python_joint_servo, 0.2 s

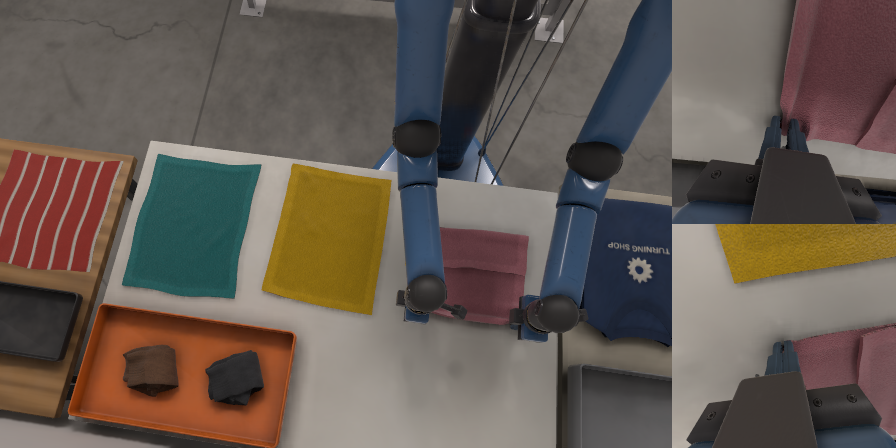R joints -10 30 57 0 -90 101, 590 -120 855, -5 0 -100, -100 0 5, 3. L joints -9 31 56 0 -90 -81, 595 131 856, -5 0 -100, -100 0 5, 13. Torso joints 762. Base. Camera 800 -258 2039, -31 -6 -95, -14 99 -1
right.servo_j([-0.181, 0.531, 0.987, 0.008, -1.566, 1.755])
right.gripper.move(0.003)
left.servo_j([-0.159, 0.538, 0.977, 0.009, -1.563, -1.409])
left.gripper.move(0.013)
torso.move(0.762)
base.move(0.000, 0.000, 0.000)

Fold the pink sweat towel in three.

right.servo_j([-0.181, 0.531, 0.981, 0.007, -1.561, 1.755])
left.servo_j([-0.157, 0.550, 0.973, 0.008, -1.572, -1.410])
left.gripper.move(0.037)
